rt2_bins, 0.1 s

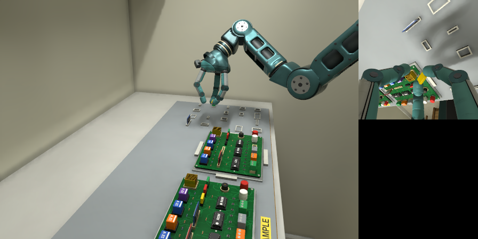R 548 79 108, -10 32 -94, -67 -73 -18, 24, tips 0 -24 153, 16 9 151, -16 9 151. Base. Camera 77 787 388, 60 -70 -38, -76 -65 0

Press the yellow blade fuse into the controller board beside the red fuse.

0 136 117 122 112 126 108 240 128 128 128 128 128 128 128 128 128 128 128 128
